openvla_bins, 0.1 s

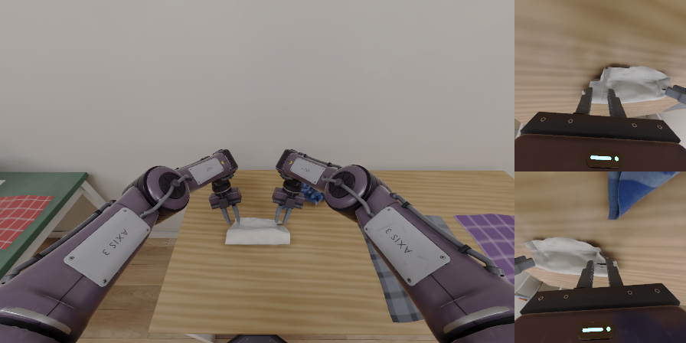R 92 187 752, -25 92 30, 97 24 9, 23. L -94 187 752, 26 92 30, 97 -25 -8, 28. Base. Head 0 45. Camera 1533, 0 -70 -71

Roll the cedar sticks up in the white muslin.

128 127 128 129 129 129 66 128 127 128 129 127 127 65 128 128 128 128 128
